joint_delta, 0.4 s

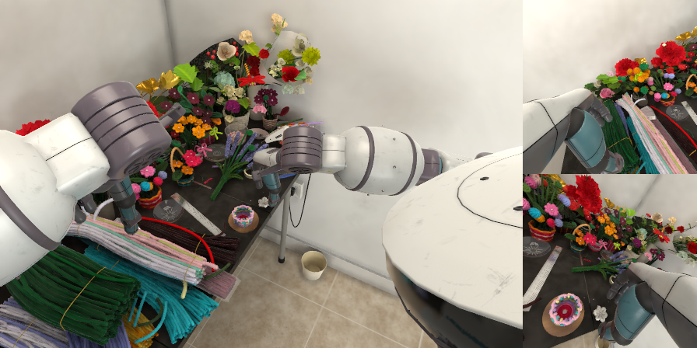R joints 102 32 -71 115 -141 90 -111, 729 9 56, 0 0 -100, 100 9 0, 50, tips 22 23 153, 30 93 154, 6 93 154. L joints 150 74 -90 139 76 -114 106, 539 351 283, 0 0 -100, -64 -77 0, 71, tips 21 -12 153, 30 -103 155, 5 -103 155. Torso joints 282. Camera 89 227 750, 70 -22 -68, -29 -96 1

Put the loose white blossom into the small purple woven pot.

R481503482492469476505490t500507500i500494500m500494500 Lt500500500i500500500m500500500
